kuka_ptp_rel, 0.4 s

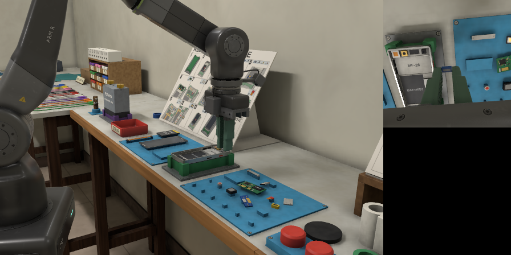R joints -10 31 89 0 60 -12, 534 19 67, 0 0 -100, 39 -92 0, 13. Torso joints 345. Camera 340 -779 333, 14 95 -27, 99 -14 0

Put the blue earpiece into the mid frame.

PTP_REL {A1 -5.31, A2 1.35, A3 -0.33, A4 -0.01, A5 -1.04, A6 5.31}
GRIP(10.3)
